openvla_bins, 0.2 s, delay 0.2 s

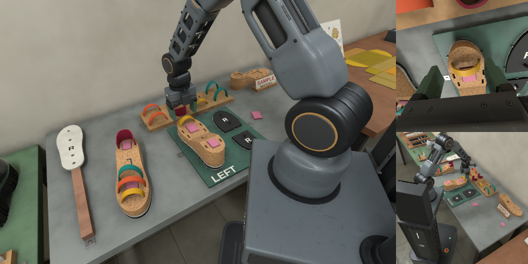R -55 -74 784, 6 76 65, 87 -36 35, 74. Base. Camera 555, -5 -75 -66

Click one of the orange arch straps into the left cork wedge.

101 118 148 128 128 128 245 128 128 128
